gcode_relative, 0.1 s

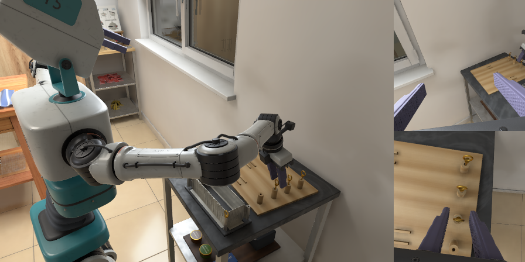R 599 -409 90, 32 -7 -95, -22 -98 0, 38. L 376 251 464, 78 -46 -42, -51 -86 -1, 128. Base. Camera -84 -820 719, 53 68 -50, 79 -61 0

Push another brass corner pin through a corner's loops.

T1 G91 G1 X0.0 Y0.0 Z0.0 A0.0 B0.0 C0.0 S0.0
